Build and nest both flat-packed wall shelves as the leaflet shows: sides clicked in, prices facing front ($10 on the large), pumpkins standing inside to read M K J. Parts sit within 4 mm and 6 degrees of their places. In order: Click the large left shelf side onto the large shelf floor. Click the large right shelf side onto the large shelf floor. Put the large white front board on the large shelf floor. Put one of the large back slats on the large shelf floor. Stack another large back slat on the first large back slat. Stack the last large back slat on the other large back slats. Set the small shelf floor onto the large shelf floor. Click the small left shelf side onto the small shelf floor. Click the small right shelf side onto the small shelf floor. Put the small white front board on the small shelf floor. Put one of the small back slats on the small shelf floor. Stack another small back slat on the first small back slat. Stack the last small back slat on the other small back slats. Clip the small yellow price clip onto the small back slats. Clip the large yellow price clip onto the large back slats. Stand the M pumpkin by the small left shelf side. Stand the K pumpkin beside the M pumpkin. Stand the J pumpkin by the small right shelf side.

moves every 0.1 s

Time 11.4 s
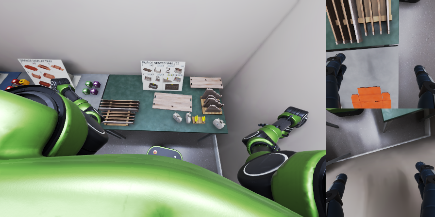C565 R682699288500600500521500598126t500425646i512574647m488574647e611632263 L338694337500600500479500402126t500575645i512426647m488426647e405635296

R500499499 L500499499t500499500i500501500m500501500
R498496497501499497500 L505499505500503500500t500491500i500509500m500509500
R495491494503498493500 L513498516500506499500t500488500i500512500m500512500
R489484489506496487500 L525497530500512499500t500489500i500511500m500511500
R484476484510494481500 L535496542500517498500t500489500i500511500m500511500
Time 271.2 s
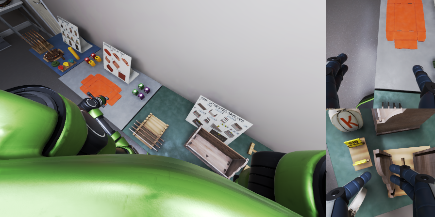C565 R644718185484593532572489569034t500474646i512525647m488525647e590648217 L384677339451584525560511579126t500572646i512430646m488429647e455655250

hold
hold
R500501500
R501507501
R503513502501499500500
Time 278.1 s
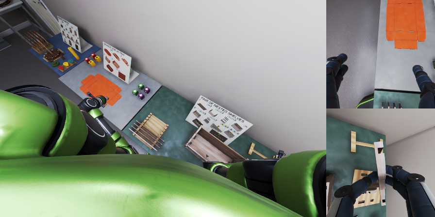C565 R668685243564577499568443454005t500489644i512511646m488511647e561655233 L384677339451584525560511579126t500572646i512430646m488429647e455655249

R459465551527524504500
R457469551526519508500
R456476553524513512500
R455482554521507516500
R455488554518501520500
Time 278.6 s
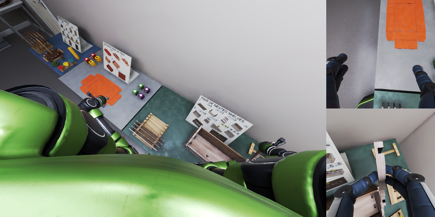C565 R651673264556582509556471422005t500489644i512511646m488511647e551655233 L384678339451584525560511579126t500572646i512430646m488429647e456655249

R454492554516496522500
R453496551513491524500
R453498548511488524500
R458499540508488522500
R466499531506489518500t500528483i500473485
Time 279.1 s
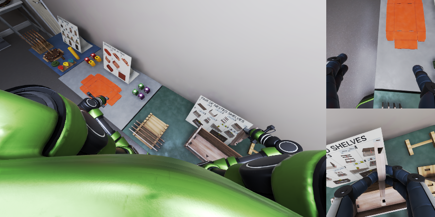C565 R632672285527592528567503426005t500489644i512511646m488511647e553655232 L384678339451584525560511579126t500572646i512430646m488429647e456655249

R478499519504492512500
hold
hold
hold
hold
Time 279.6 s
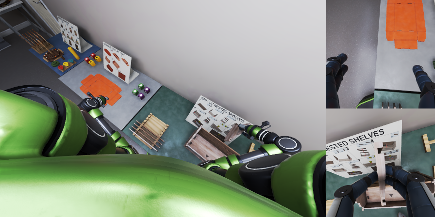C565 R626671290515593533571513431005t500489644i512511646m488511647e556656233 L384677339451584525560511579126t500572646i512430646m488429647e456655249

R500499499
hold
hold
R501500499
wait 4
B499503500
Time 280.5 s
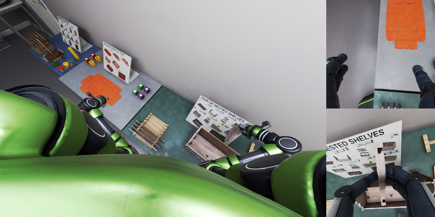C565 R626672290515593533571513431005t500489644i512511646m488511647e556656233 L384677339451584525560511579126t500572646i512430646m488429647e456655249

B495512502
B489526505
B484538507
B480548509
B477554510
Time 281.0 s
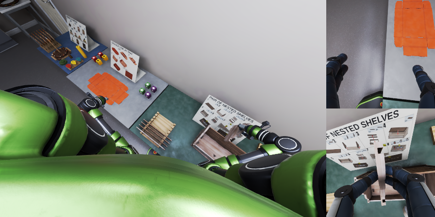C565 R625672290515593533571513431005t500489644i512511646m488511647e557655233 L383677338451584525560511579126t500572646i512430646m488429647e457655250

B476557510
B477554510
B480549509
B483540508
B488529506
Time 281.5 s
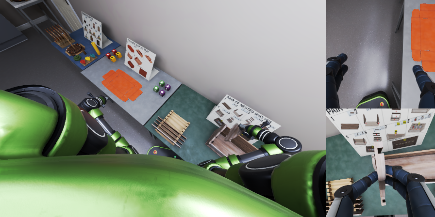C565 R627671290515593533571513431005t500489644i512511646m488511647e560656234 L385678339452584525560511579126t500572646i512430646m488429647e459655250

B493516503
hold
hold
Rt500528484m500472484
hold
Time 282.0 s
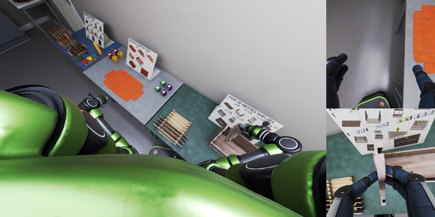C565 R626672290515593533571513431005t500489644i512511646m488511646e555655233 L384677338451584525560511579126t500572646i512430646m488429647e454655249

hold
hold
hold
hold
hold
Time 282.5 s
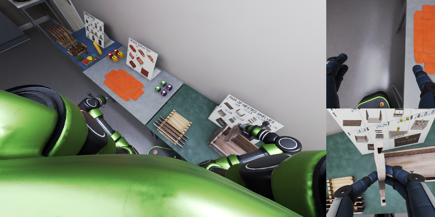C565 R627671290515593533571513431005t500489644i512511646m488511646e556656233 L385678339452584525560511579126t500572646i512430646m488429647e456655249

hold
R504512495
R507526490
R512544484
R516556481499501500500
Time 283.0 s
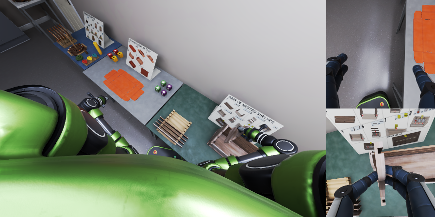C565 R629681287515593533571513431005t500489644i512511646m488511646e555656233 L384678339451584525560511579126t500572646i512430646m488429647e456655249

R519563479
R519565478
R518559479
R514549483
R509531489
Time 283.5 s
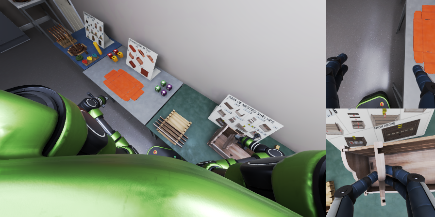C565 R636704280515594532571513430005t500489644i512511646m488511646e555656233 L384677339451584525560511579126t500572646i512430646m488429647e455655249

hold
R501505497
hold
hold
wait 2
R493499507498500498500
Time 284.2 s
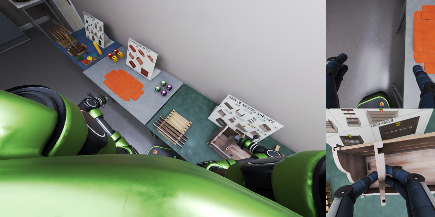C565 R637707279515594532571512430005t500489644i512511646m488511646e556656233 L384677339451584525560511579126t500572646i512430646m488429647e456655249

R486501515497499497500
R480507521497499497500
R479514522497499498500t500527485i500472484
R480522520
R482528517
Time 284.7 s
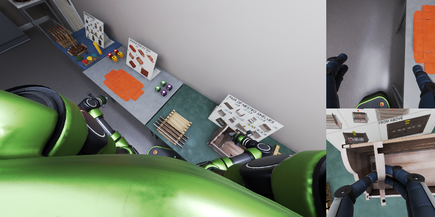C565 R631711286518594528572507431005t500489644i512511646m488511646e552655232 L384678339451584525560511579126t500572646i512430646m488429647e456655249

R485530512
R489527508
R493518505
R497509502
hold
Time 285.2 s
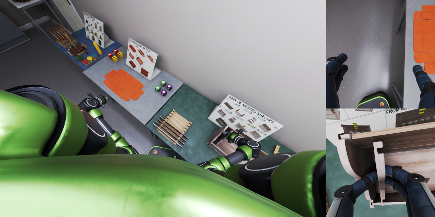C565 R626720290518594528572507431005t500489644i512511646m488511646e550655231 L384677339451584525560511579126t500572646i512430646m488429647e456655249

hold
hold
R500503499501501500500
R500506499501502500500
hold
